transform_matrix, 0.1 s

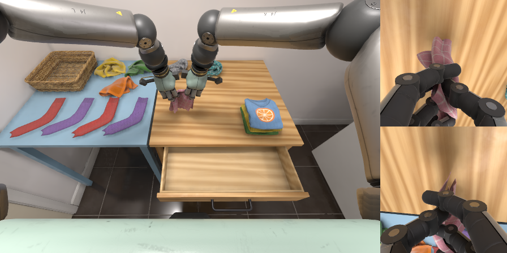R 639 -5 976, 24 17 -96, -97 4 -24, 0, tips 0 -3 140, 23 -15 139, 0 12 149, -23 -11 141. L 636 77 970, 23 -16 -96, 97 4 23, 0, tips 0 4 143, 23 10 140, 0 -13 148, -23 6 144. Base. Head 0 54. Camera 129 0 1445, 58 0 -82, 0 -100 0
right matrix: 0.004 -0.970 0.242 0.639 -0.985 0.038 0.169 -0.005 -0.173 -0.239 -0.955 0.976; gripper: 0.000; thumb: 0.000 -0.003 0.140; index: 0.023 -0.015 0.139; middle: 0.000 0.012 0.149; ring: -0.023 -0.011 0.141
left matrix: -0.005 0.972 0.234 0.636 0.985 0.044 -0.165 0.077 -0.171 0.230 -0.958 0.970; gripper: 0.000; thumb: 0.000 0.004 0.143; index: 0.023 0.010 0.140; middle: 0.000 -0.013 0.148; ring: -0.023 0.006 0.144
base: 0.000 0.000 0.000
head: 0.001 0.950

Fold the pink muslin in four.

right matrix: 0.001 -0.962 0.274 0.655 -0.985 0.047 0.167 -0.006 -0.173 -0.270 -0.947 0.970; thumb: 0.000 0.013 0.130; middle: 0.000 -0.013 0.138; ring: -0.023 -0.014 0.139
left matrix: -0.007 0.962 0.274 0.653 0.985 0.053 -0.163 0.078 -0.171 0.268 -0.948 0.966; thumb: 0.000 -0.019 0.127; middle: 0.000 0.009 0.139; ring: -0.023 0.015 0.138
head: 0.003 0.950
